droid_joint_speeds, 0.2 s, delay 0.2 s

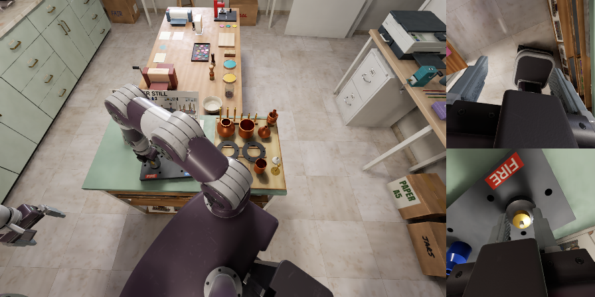R joints 0 58 20 82 0 20 -104, 488 -192 60, 0 0 -100, 97 23 0, 36. L joints 3 41 21 78 0 40 -3, 523 217 198, 0 0 -100, 0 -100 0, 94. Torso joints 837. Base. Head -55 60. Camera -18 -55 877, 28 -41 -87, -82 -57 0

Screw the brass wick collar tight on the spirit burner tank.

[0.00, 0.00, 0.00, 0.00, 0.00, 0.01, 0.00, 0.61, 0.00, 0.00, 0.00, 0.00, 0.00, 0.00, 0.00, 0.00, 0.000, 0.000, 0.000, 0.00, 0.00, 0.00]
